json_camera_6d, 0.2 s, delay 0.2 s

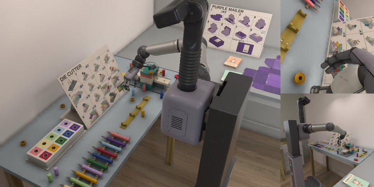R -47 -33 1615, 0 81 59, -76 38 -52, 34, tips 12 16 105, 20 63 106, 5 63 105, -8 34 55. Base. Camera 1007, 0 -81 -59
{"arm": {"position": [-0.047, -0.033, 1.615], "rotation": [0.646, 0.446, -0.619, -0.763, 0.379, -0.524], "gripper": 0.034, "thumb": [0.012, 0.016, 0.105], "index": [0.020, 0.063, 0.106], "middle": [0.005, 0.063, 0.105], "ring": [-0.008, 0.034, 0.055]}, "base": [0.000, 0.000, 0.000]}

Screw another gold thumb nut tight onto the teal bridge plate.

{"arm": {"position": [-0.045, -0.008, 1.624], "rotation": [0.682, 0.429, -0.593, -0.731, 0.399, -0.553], "gripper": 0.034, "thumb": [0.012, 0.016, 0.105], "index": [0.020, 0.063, 0.106], "middle": [0.005, 0.062, 0.106], "ring": [-0.008, 0.034, 0.055]}, "base": [0.000, 0.000, 0.000]}
